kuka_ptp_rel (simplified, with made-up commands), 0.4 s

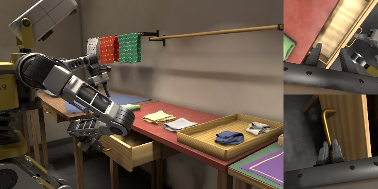R joints 52 25 -115 118 -8 -77 22, 331 -8 665, 66 26 -70, 73 1 69, 10. L joints 83 41 -77 120 78 -86 7, 416 90 900, 25 -19 -95, -92 -36 -17, 45. Torso joints 319. Base. Camera -121 -999 1130, 57 80 -18, 81 -58 -2

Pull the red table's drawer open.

R: PTP_REL {A1 -0.72, A2 0.23, A3 0.79, A4 2.74, A5 4.28, A6 -1.14, A7 -1.09}
R: GRIP(7.3)
